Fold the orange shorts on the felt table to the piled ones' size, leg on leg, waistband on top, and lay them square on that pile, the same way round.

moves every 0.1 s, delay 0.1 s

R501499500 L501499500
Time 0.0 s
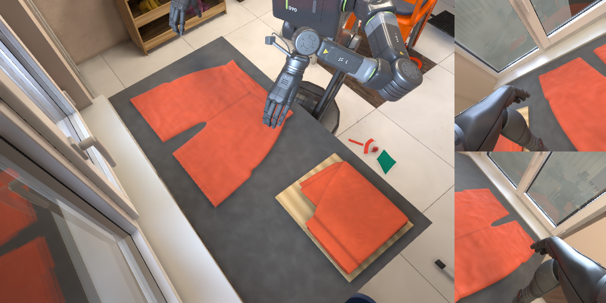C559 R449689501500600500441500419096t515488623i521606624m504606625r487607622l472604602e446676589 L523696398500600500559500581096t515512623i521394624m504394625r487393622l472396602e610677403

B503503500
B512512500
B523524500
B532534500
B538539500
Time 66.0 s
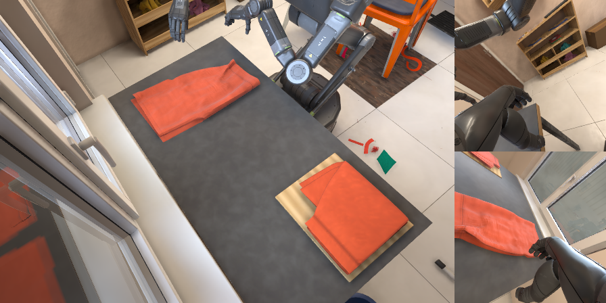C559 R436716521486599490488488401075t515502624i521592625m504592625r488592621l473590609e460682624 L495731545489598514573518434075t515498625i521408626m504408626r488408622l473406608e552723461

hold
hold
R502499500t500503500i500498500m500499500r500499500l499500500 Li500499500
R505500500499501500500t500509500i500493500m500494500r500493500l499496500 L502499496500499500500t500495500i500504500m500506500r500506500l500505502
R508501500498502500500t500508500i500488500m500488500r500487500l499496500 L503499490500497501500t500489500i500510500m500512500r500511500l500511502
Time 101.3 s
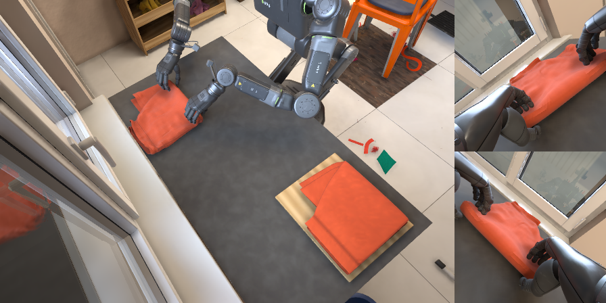C559 R420749477495598480438481424039t515520625i521574626m504574625r488575622l472576609e435708585 L449748436479598499586519547040t515480624i521425625m504426625r487425622l472423609e553726424

hold
hold
hold
Rt500503500i500497500m500498500r500497500l500496500 Lt500498500i500503500m500502500r500502500l500503500
R500499500501499499500t500506500i500494500m500495500r500495500l500494500 L500500499t500496500i500505500m500504500r500504500l500505500
R499500499502499499500r500495500 L499500499501499499500i500505500m500504500l500505500
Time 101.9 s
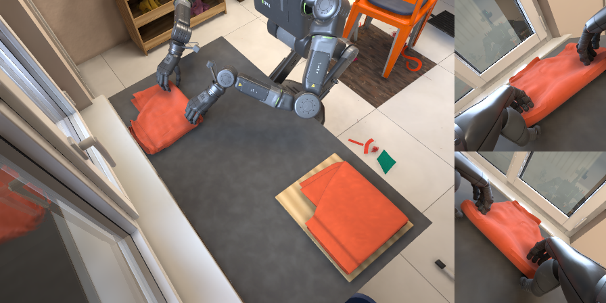C559 R420749477495598480438482424035t515522625i521572626m504573625r488572622l472573609e435708585 L449749436479598499586519547036t515479624i521428626m504427625r487426621l472426609e554726424

R498500499502500498500t500505500i500494500m500495500r500495500l500495500 L498501499501499498500t500497500i500506500m500504500r500504500l500505500
R499501499502500498500t500505500i500494500m500495500r500495500l500495500 L499501499502499497500t500497500i500506500m500504500r500504500l500505500
R499500499502500499500t500505500i500494500m500495500r500495500l500495500 L499501498t500497500i500506499m500504500r500504500l500505500
R499501499502500499500t500505500i500493500m500495500r500495500l501495500 L499501498501500497500t500497500i500507499m500504500r500504500l500505500
R498501499502500499500t500506500i500492500m500494500r500495500l501495500 L499501498501500498500t500496500m500504500r500504500l500505500
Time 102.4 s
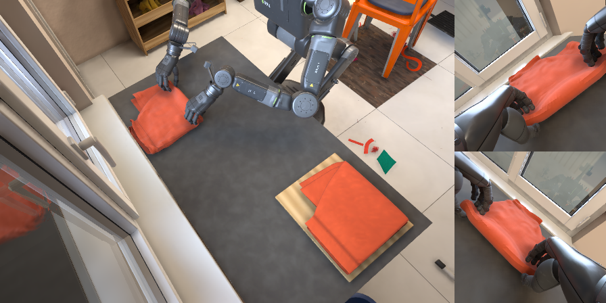C559 R419749477497599483438485423023t515528625i521565626m504568626r488565622l472565609e435708583 L448749435482598500586515548027t515475624i521434625m504433625r487432621l472433609e551725424

R498501499t500506499i500492499r500495500l500495500 Li500505500m500504500r500504500l500505500
Rt500507499i500491499m500494500r500495500l500496500 L500502498t500496500i500505500m500504500r500504500l500505500
R498502500t500503499i500490499m500494500r500495500l500496500 Lt499495500i500505500m500504500r500504500l500505500
R498502500m500494499r500495500l500495500 L499501498i500506500m500504501r500505500l500505500
R498502499t499503499i500490498m500493499r500495500 Lt499494500i499507500m499504501r500505500l500505500
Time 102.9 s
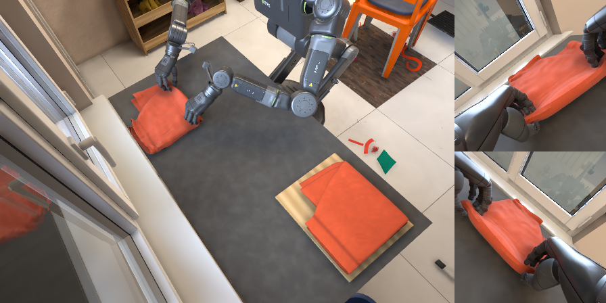C559 R418749476498599484438486423015t516528625i521557627m504561626r487558622l472558609e434707582 L447749435483599501586515548019t515472625i522439626m505437625r487437622l472441609e550725424

R498502500i500490497m500494499r500494500l500495500 L499502498t500494500i499508499m499505500r500505500l501505500
R497501500i500496499m500494500r500494500l500495500 L500502498t500493499i500508499m500506499r500505500l501505500
R497501500m500495500r500494500l500495500 L500502498t500497499i500509498m500506499r500506500l500505500
Rm500495500r500494499l500495500 L500502498m500506500r500506500l500505500
R498502500t498506499m500494499 Li499503499m500506500r500506499l500504500
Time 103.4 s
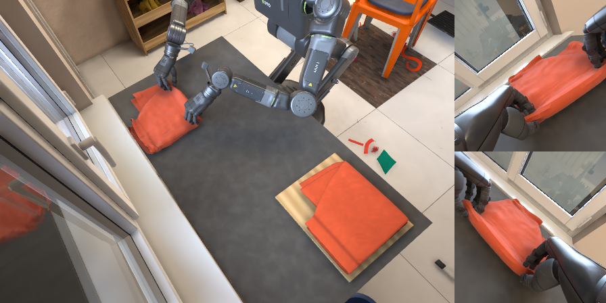C559 R417749475498599484438486423013t517526626i522553626m504555626r487550622l472551609e434707581 L446749434483599501586515548013t515472625i522446626m504443626r487444622l472449609e549724424

Rm500494499 Lm500506499r500507499
R499502501t498508498i499497499m500498499 Lt500494499i499503499m500502499r500508499
R499501502t499517496i499492497m500497498 Lt500486497i499508498m500504498
Rt500526493i499488496m501495497 Lt501477493i499513495m500505497
Rt501530490i499485494m501493497 Lt502472491i499515494m501507497r502506498
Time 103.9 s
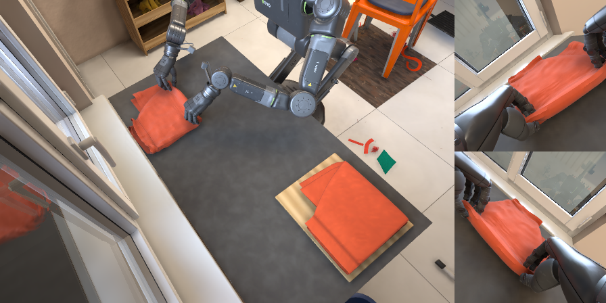C559 R417749475498599484438486423008t518529625i522552626m504552625r487548622l472549609e434707581 L446749434483598501587515548009t516470625i521447626m504446625r486449623l472451609e549724424

Rt500528490i498485494 Lt502473491i499515494m501507497
Rt499528490i497485494m500493497
Rm500493497 Li498516494
Ri496484493 Lt502474490m500507497
Rt498529490m500493497 Li499517493
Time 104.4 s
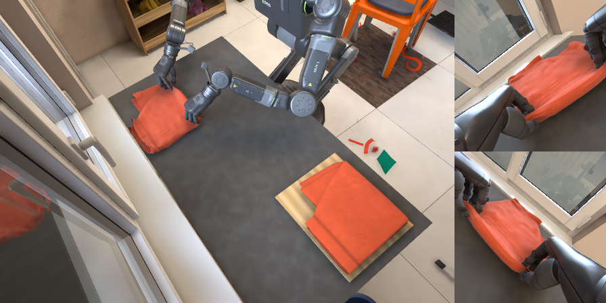C559 R417748475498599484438486423005t520530625i526549625m504550625r487548622l472549609e434707581 L446749434483599501587515548006t516468625i518447626m504448625r488451622l472451609e549724424

Ri493487494
Rt498530489
Ri494486494m501493497
Ri500483493
hold
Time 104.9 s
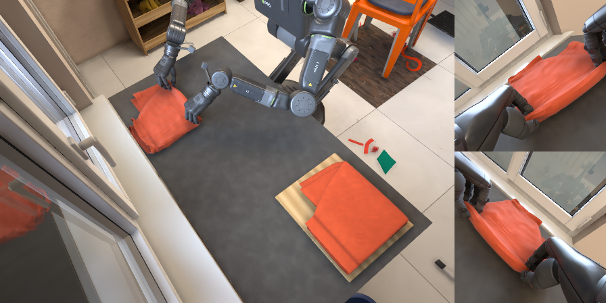C559 R417748475498599484438486423004t518531625i520551626m504550625r487548622l472549609e434707581 L446749434483599501587515548005t516468625i519447626m504448625r488451622l472451609e549724424

hold
hold
R498499500 L500499498
R496495499 L499494497
R495488498 L497488496
R494483497500501501500 L496482495500500500500
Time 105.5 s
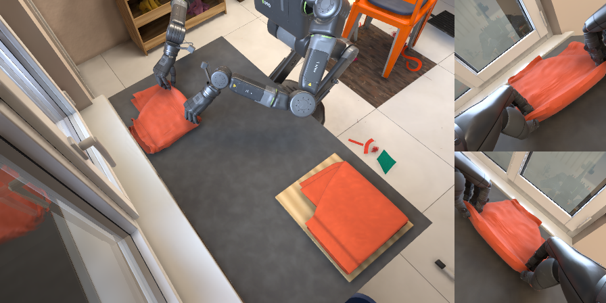C559 R417747475499599484438487423003t518532625i517551625m504549625r487548622l472549609e433706581 L445748434483599501587514548005t516467625i519447626m504448624r488452622l472451609e548723424

R494478496 L496477495
R494474495500502501500 L496475495500501500500
R494473495 L495473494
R494474495500501500500 L494474494500501499500
R493475495 L494474494
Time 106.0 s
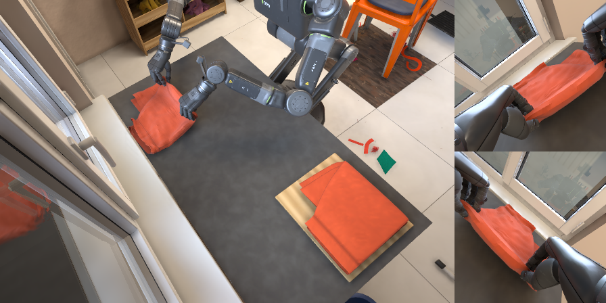C559 R414737473498599484436486424003t518532625i517551625m504549625r487547622l472549609e431702577 L442737432484599501587514547004t516467625i519447626m504449624r488453621l472451609e543718422

R493474494 L494474494
R494475494 L494475494
R494475494 L494474493
R493475494 L494475493
R493475494 L494475493
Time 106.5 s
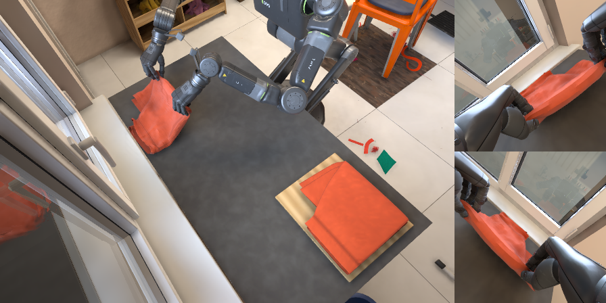C559 R410725470498599484436486424003t518532625i517551625m504549625r487547622l472549609e429698573 L439726429485599501587513547004t516467625i519447626m504449624r488453621l472451609e537712420

R494475494e495486490 L494475493
R494475494 L494475493
R494475494 L494474493e490483495
R494474493 L494474493
R495474493 L495474492
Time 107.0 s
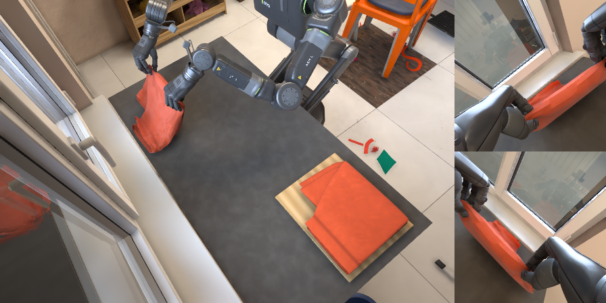C559 R406714466498599484436486424003t518532625i517551625m504549625r487547622l472549609e426692568 L435714426485599501587513547004t516467625i519447626m504449624r488453622l472451609e532705419

R495474493 L496474492
R496474493 L496473492
R496473493 L496473493
R497473493 L497473492
R497473493 L497473492
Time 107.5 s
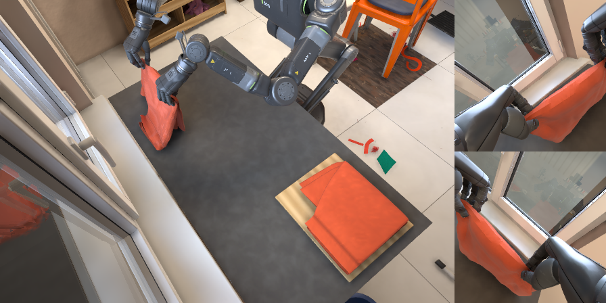C559 R403702463498599484436486424003t518532625i517551625m504549625r487547622l472549609e425686562 L432702422485599501587513547004t516467625i519447626m504449624r488453622l472451609e527697418

R498473492 L498473491
R499473491 L499473490
R501474490 L501475490
R502475489 L503476489
R504476489 L505476488
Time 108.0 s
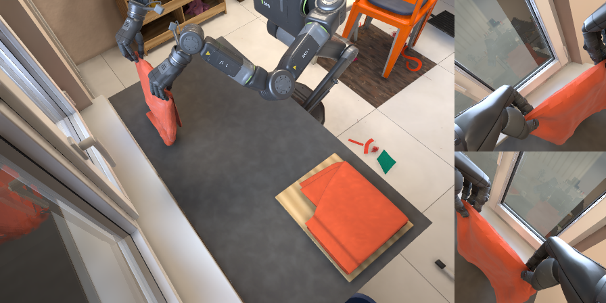C559 R402690458498599484436487424003t518532625i517551625m504549625r487547621l472549609e425679554 L431690417485599501588513547004t516467625i519447626m504449624r488453622l472451609e524689417

R506479488e502485485 L507478486
R509481486 L509481485
R510483485 L511483484
R512485483 L513484483
R514486483 L514486483
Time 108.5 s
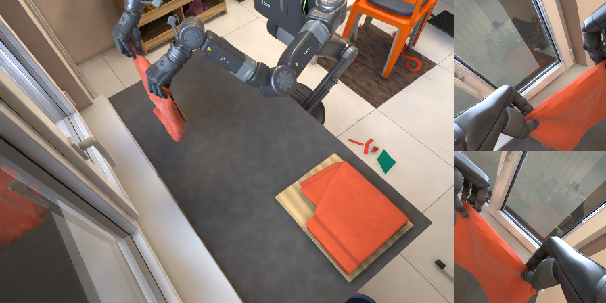C559 R405681451498599484436487424003t518532625i517551625m504549625r487547621l472549609e426673546 L434681410485599501587513547004t516467625i519447626m504449624r488453622l472451609e526683415

R516488482 L516487482
R517488482 L517489481
R516490483 L517491482
R514491484 L515492484
R511493488 L512493487
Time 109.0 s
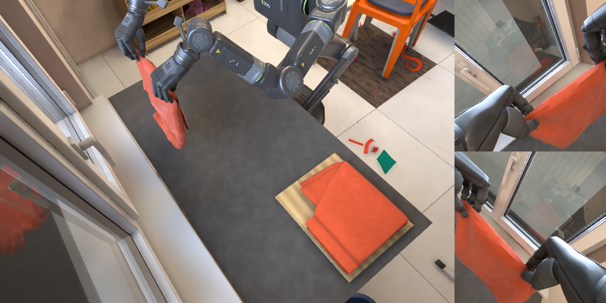C559 R412676442498599484436487424003t518532625i517551625m504549625r487547621l472549609e429669537 L441676401484599501587513547004t516467625i519447626m504449624r488453622l472451609e531681411

R509495491 L509494491
R505497496 L505496496
L503497499
hold
hold
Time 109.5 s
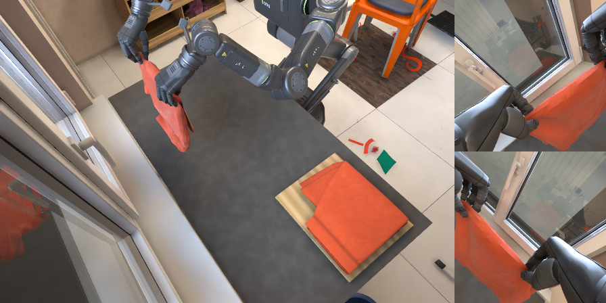C559 R415675438498599484436486424003t518532625i517551625m504549625r487547621l472549609e431668534 L444675397484599501587513547004t516467625i519447626m504449624r488453622l472451609e532681410

hold
hold
hold
hold
hold
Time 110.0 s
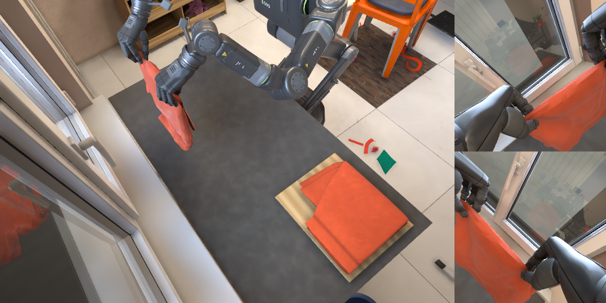C559 R415674438498599484436486424003t518532625i517551625m504549625r487547621l472549609e431668534 L444675397485599501587513547004t516467625i519447626m504449624r488453622l472451609e532681410

hold
hold
hold
hold
hold
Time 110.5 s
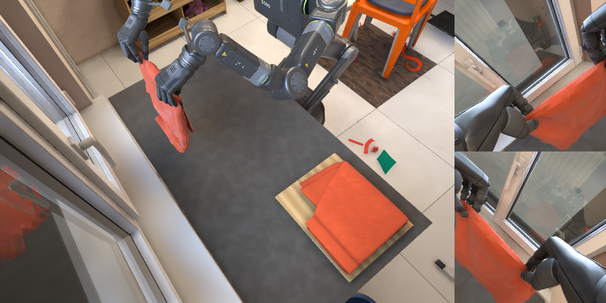C559 R415675438498599484436486424003t518532625i517551625m504549625r487547621l472549609e431668534 L444675398485599501587513547004t516467625i519447626m504449624r488453622l472451609e532681410

hold
hold
hold
hold
hold
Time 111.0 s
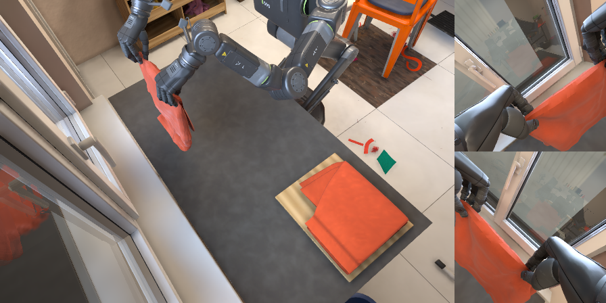C559 R415675438498599484436486424003t518532625i517551625m504549625r487547621l472549609e431668534 L444675398485599501587513547004t516467625i519447626m504449624r488453622l472451609e532681410

hold
hold
hold
hold
hold
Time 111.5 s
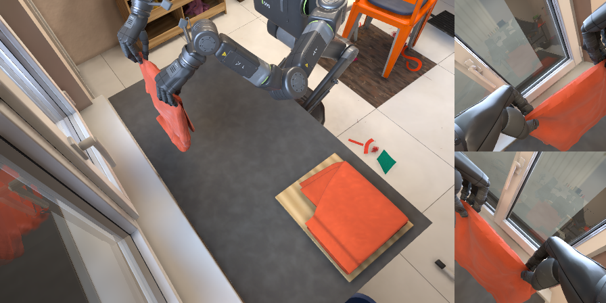C559 R415675438498599484436486424003t518532625i517551625m504549625r487547621l472549609e431668534 L444675398485599501587513547004t516467625i519447626m504449624r488453622l472451609e532681410

hold
hold
hold
hold
hold
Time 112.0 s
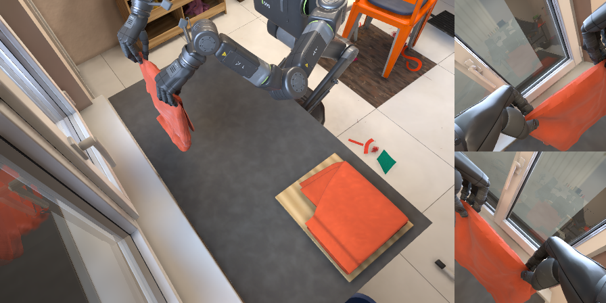C559 R415675438498599484436486424003t518532625i517551625m504549625r487547621l472549609e431668534 L444675398485599501587513547004t516467625i519447626m504449624r488453622l472451609e532681410

hold
hold
hold
hold
hold
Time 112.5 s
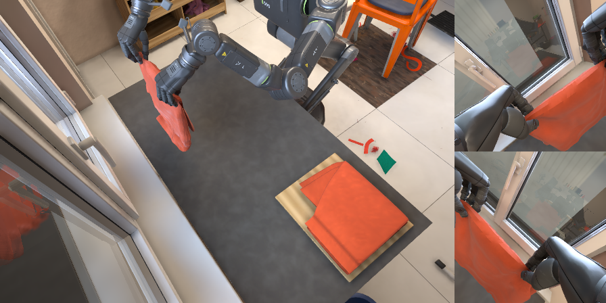C559 R415675438498599484436486424003t518532625i517551625m504549625r487547621l472549609e431668534 L444675398485599501587513547004t516467625i519447626m504449624r488453622l472451609e532681410

hold
hold
hold
hold
hold
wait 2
